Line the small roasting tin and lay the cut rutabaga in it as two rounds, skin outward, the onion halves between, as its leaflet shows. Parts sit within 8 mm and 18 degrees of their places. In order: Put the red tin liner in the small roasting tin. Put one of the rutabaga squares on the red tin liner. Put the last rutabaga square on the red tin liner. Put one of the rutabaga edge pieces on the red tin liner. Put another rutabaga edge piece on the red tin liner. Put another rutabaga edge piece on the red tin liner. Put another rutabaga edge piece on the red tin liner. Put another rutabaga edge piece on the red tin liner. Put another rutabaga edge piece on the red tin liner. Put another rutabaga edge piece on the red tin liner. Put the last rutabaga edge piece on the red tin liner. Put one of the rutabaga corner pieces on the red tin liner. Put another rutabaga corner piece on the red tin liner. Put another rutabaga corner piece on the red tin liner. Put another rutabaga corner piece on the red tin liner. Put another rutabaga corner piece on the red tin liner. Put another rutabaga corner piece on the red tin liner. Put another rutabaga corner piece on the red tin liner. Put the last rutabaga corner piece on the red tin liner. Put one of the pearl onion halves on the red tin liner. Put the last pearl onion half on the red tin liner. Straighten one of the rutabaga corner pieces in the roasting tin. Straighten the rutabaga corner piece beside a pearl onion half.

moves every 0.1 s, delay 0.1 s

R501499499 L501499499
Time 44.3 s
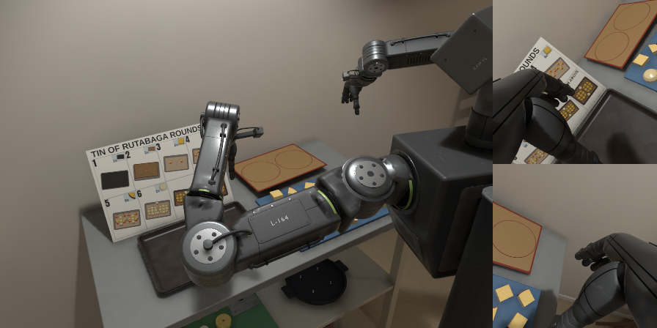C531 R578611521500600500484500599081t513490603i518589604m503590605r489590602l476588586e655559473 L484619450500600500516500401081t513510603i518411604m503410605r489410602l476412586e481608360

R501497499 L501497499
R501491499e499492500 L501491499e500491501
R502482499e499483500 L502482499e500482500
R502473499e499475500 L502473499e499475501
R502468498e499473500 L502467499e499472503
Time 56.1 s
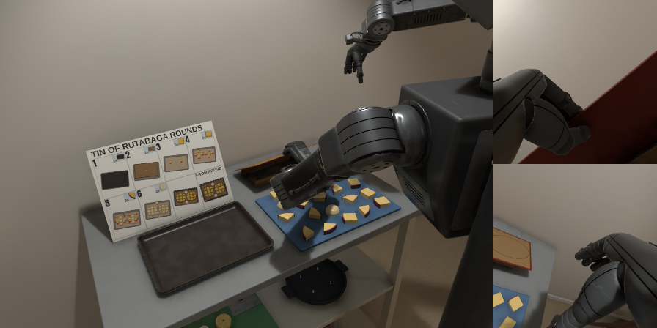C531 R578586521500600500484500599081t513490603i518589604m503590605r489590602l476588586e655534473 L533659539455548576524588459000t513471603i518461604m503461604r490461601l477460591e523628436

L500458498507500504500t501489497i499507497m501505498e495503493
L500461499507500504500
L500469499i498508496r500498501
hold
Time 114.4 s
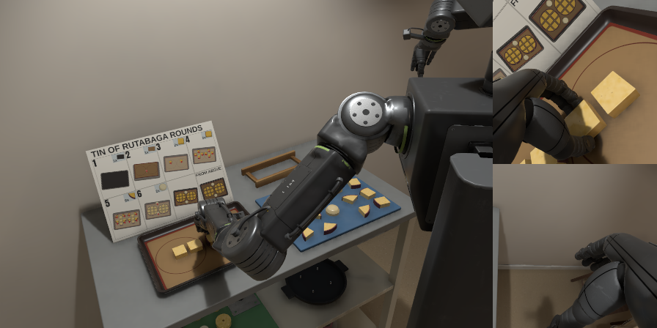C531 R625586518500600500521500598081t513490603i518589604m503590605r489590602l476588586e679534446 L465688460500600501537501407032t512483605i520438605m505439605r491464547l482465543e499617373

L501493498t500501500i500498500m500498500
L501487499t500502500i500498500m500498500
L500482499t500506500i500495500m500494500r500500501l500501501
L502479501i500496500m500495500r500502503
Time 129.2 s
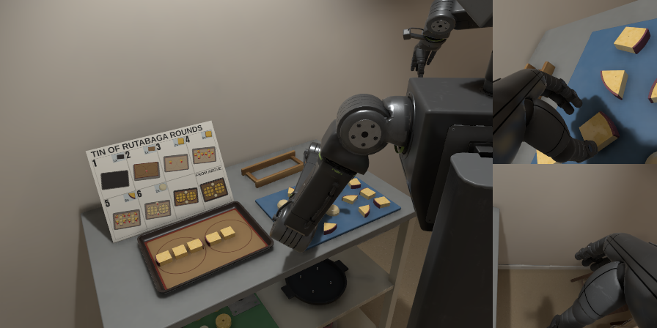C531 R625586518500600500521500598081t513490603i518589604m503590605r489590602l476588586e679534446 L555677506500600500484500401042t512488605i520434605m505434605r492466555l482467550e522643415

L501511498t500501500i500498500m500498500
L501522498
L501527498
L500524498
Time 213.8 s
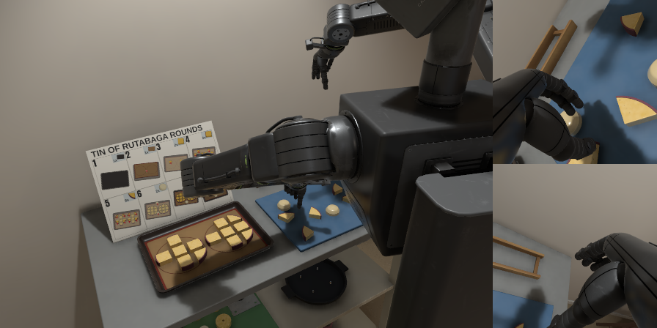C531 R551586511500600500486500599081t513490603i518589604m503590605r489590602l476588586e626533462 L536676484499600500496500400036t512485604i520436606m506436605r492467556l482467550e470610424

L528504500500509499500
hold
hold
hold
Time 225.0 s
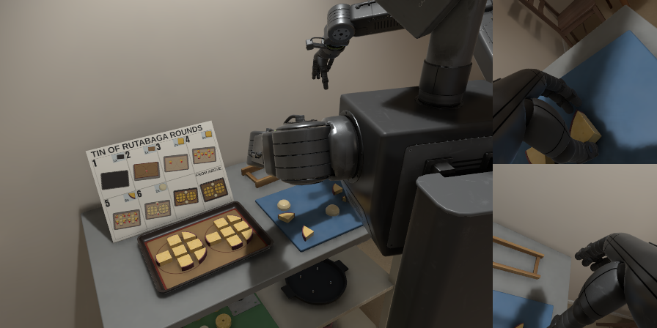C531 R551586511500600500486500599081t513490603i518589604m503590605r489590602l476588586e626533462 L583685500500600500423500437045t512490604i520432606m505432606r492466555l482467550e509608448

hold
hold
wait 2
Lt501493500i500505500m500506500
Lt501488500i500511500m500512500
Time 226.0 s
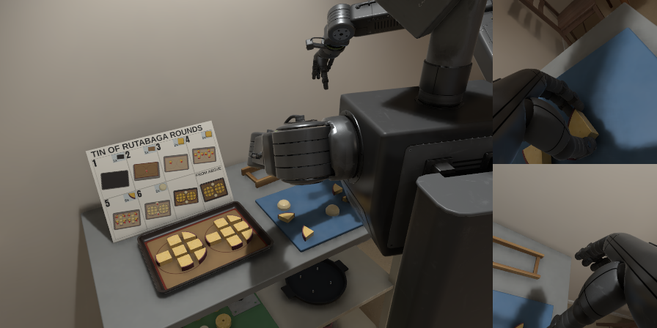C531 R551586511500600500486500599081t513490603i518589604m503590605r489590602l476588586e627533462 L583686500500600500423500437033t513484605i520439606m505438606r492466555l482467550e509609448

Lm500506498l501500498
Lt500490498i499505499m500509497r500500498l501500498
L500496499t500490498r500500498
L500489499r500500498l500500498
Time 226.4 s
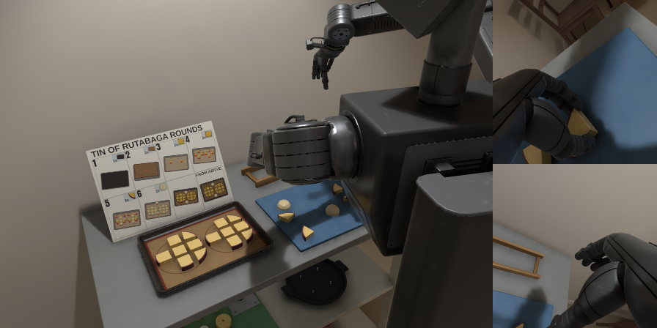C531 R551586511500600500486500599081t513490603i518589604m503590605r489590602l476588586e626533462 L583686500500600500423500437030t513481604i519440605m505437605r492466552l483467547e509609448

L500483499i500503500r500500498l500500498
L499480498
L490479496500499500500i500502500r500500498l500499498
L475480493500496500500
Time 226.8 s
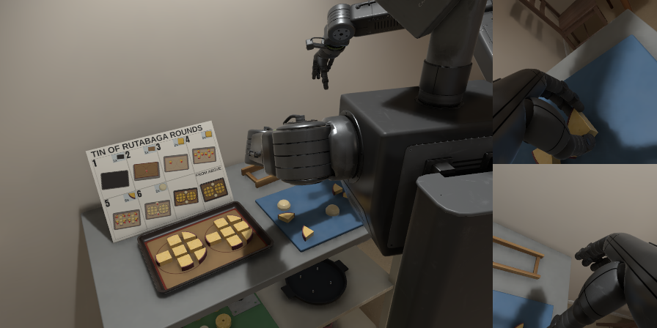C531 R551586511500600500486500599081t513490603i518589604m503590605r489590602l476588586e627533462 L582681500500600501423500437029t513481604i520441605m505438605r492466550l482467545e507607449

L457483489500490500500e456491490
L442487486500484500500t499489498r500499499l500499499
L433490484499480500500
L429492483499479500500
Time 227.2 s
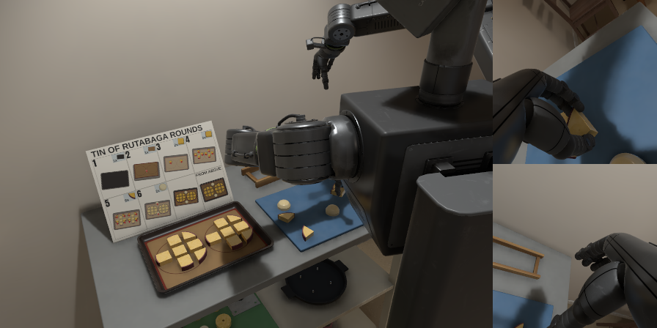C531 R551586511500600500486500599081t513490603i518589604m503590605r489590602l476588586e627533462 L569676497500600501431501428029t513481604i520441605m505438605r492466548l482466543e494604446

L428494483499478500500
L428496482500479500500r499499499e450496463
L428498482500479501500
L428498482500480501500
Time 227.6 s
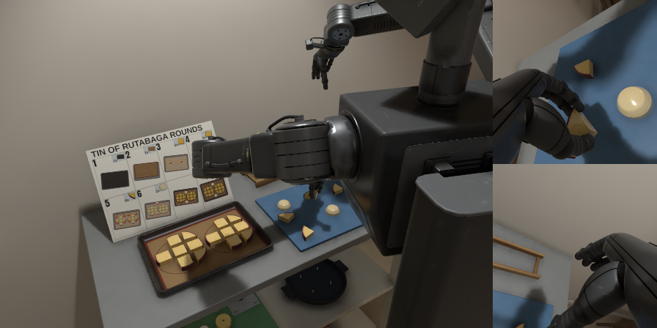C531 R551586511500600500486500599081t513490603i518589604m503590605r489590602l476588586e627533462 L545674491500600500450501413029t513481604i520441605m505438605r492465548l482465543e476604434

L428499483499479500500
L428499483499480500500
L428500483499479500500
L429501483500480501500e472485461
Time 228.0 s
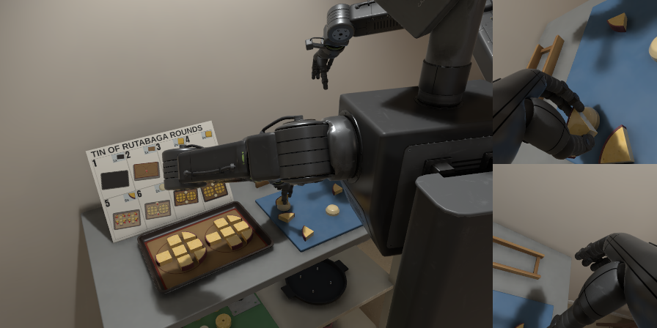C531 R551586511500600500486500599081t513490603i518589604m503590605r489590602l476588586e627533462 L524673487500600500469500405029t513481604i520441605m505438605r491465547l482465543e462602420

L429502483500480501500
L429502483500480501500
L429503483500480501500
L430506482500480500500
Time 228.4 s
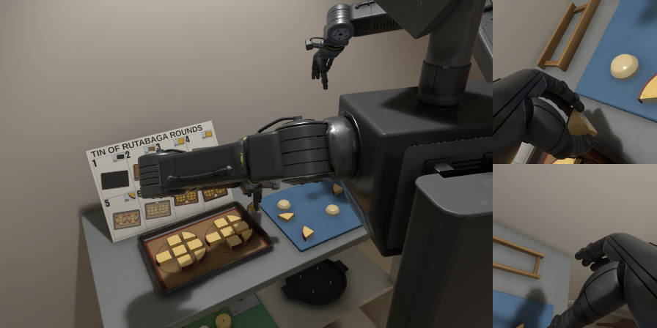C531 R551586511500600500486500599081t513490603i518589604m503590605r489590602l476588586e626533462 L500674481500600500492500400029t513481604i520441605m505438605r491465547l482465543e453597407

L431510483500480500500
L432513483500480500500
L438513485500482501500
L448512487500485501500
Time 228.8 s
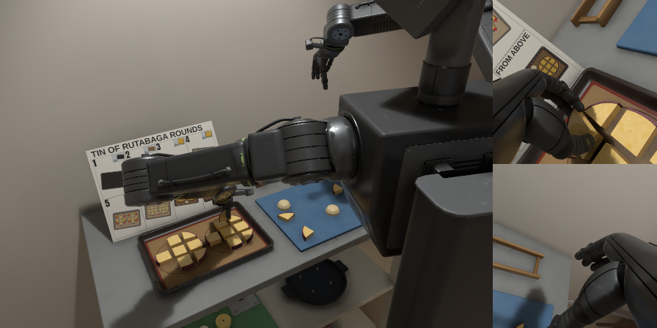C531 R551586511500600500486500599081t513490603i518589604m503590605r489590602l476588586e627533462 L474678475501600500517500401029t513481604i520441605m505438605r491465547l482465543e449593396

L463508490500489501500
L480504494
L492501497
hold
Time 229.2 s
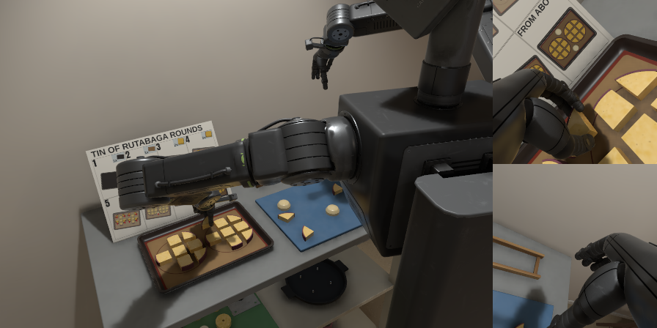C531 R551586511500600500486500599081t513490603i518589604m503590605r489590602l476588586e627534462 L462681472500600500528500404029t513481604i520441605m505438605r491465547l482465543e448592392

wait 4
L502498499
hold
hold
hold
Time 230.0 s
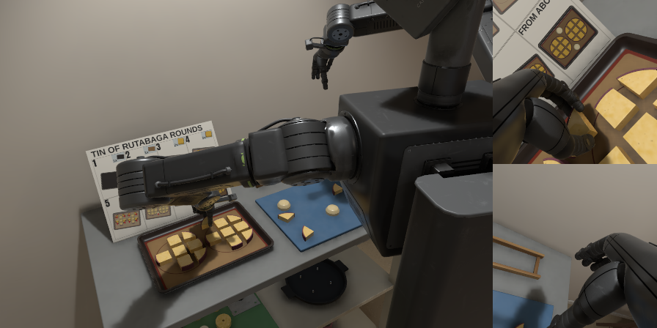C531 R551586511500600500486500599081t513490603i518589604m503590605r489590602l476588586e627534462 L462681472500600500529500404029t513481604i520441605m505438605r491465547l482465543e448592392

L503504500500499500500e501500506
L504508501e503505509
L504512501
L502513500
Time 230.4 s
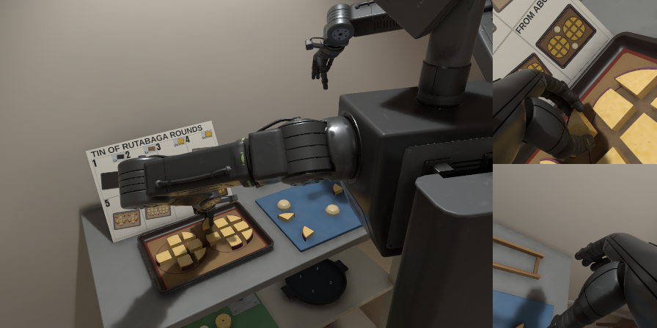C531 R551586511500600500486500599081t513490603i518589604m503590605r489590602l476588586e627533462 L462682473500600500530500405029t513481604i520441605m505438605r491465547l482465543e448592393

L501513499
L501512499
L501509499
hold
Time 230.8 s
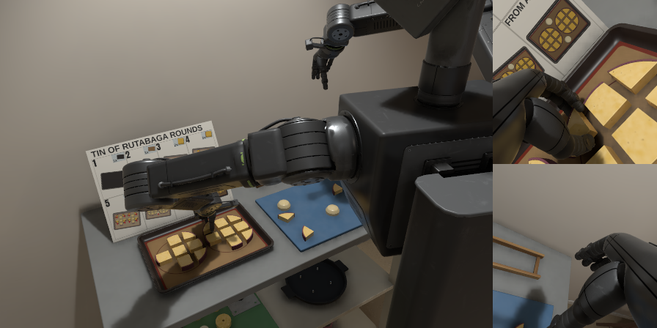C531 R551586511500600500486500599081t513490603i518589604m503590605r489590602l476588586e627533462 L463686473500600500530500405029t513481604i520441605m505438605r491465547l482465543e449595395

hold
hold
hold
L501498499t500494499i500501500m500504499
Lt501500500i500501500m500501500
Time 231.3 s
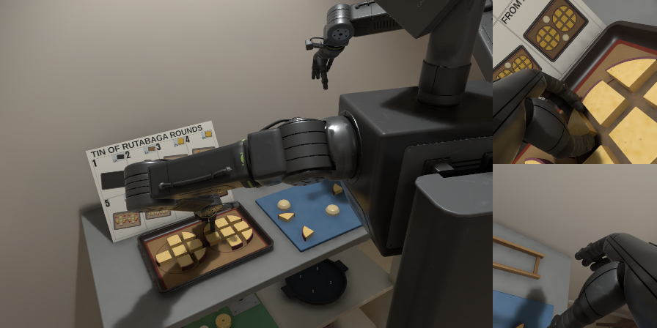C531 R551586511500600500486500599081t513490603i518589604m503590605r489590602l476588586e627533462 L463688473500600500530500405029t512481604i520441605m505438605r491465547l482465543e450596395

Lt500501500i500499500m500499500
L501497499t500502500i500498500m500499500
L501493499t500502500i500497500m500498500
L501487499i500497500m500498500
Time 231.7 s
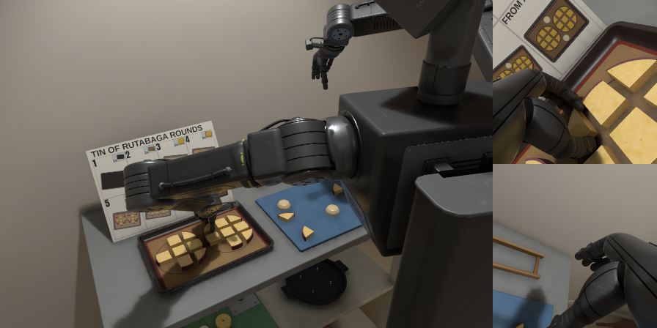C531 R551586511500600500486500599081t513490603i518589604m503590605r489590602l476588586e627533462 L463687473500600500530500405033t513483604i520440605m504436605r491465547l482465543e450596395

L501483499
L503480499t500501500i500498500r500500501l500500501
L512477500500502500500t500501500m501501500l501502502
L522476501500506500500m501502500r500501505l500501504
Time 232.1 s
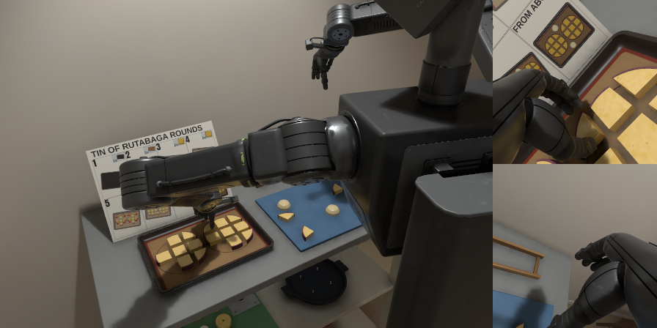C531 R551586511500600500486500599081t513490603i518589604m503590605r489590602l476588586e627533462 L463683473500600500530500405036t513485605i520438605m504434605r491465547l482465543e448593394

L530479502500512500500i500499500r500501504l500501503
L533484502500518500500
L535489502500521500500r500500502l500500501
L537491503500523500500l500500501
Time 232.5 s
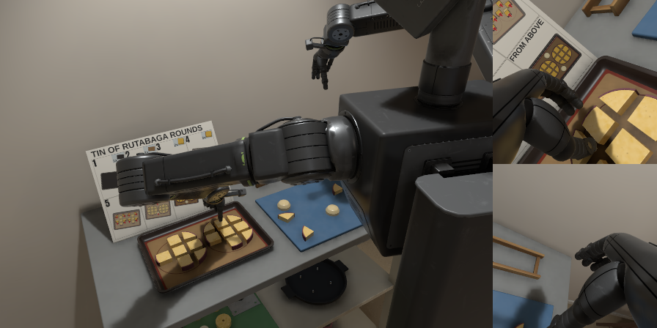C531 R551586511500600500486500599081t513490603i518589604m503590605r489590602l476588586e627533462 L472676474500600500516500401036t513485605i520436605m505436605r491466552l482467547e448591393

L539493503500524500500r500500502
L542495504500524500500r500500502l501500501e503500515
L543497503500524500500l501500501e504501518
L545497504500523500500l501500501e505502520
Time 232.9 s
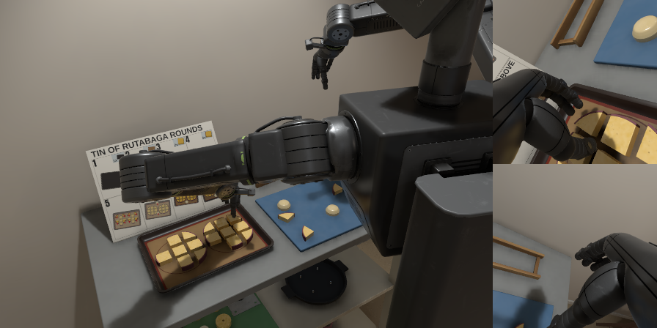C531 R551586511500600500486500599081t513490603i518589604m503590605r489590602l476588586e627533462 L484674475499600500489500401036t513485605i520436605m505436605r491466554l482467548e448591396

L544498503500523500500r500500501l500500501e507504522
L545499504500523499500l500500501e508503524
L544500504500524499500l500500501e509502526
L544501503500524499500e511501529
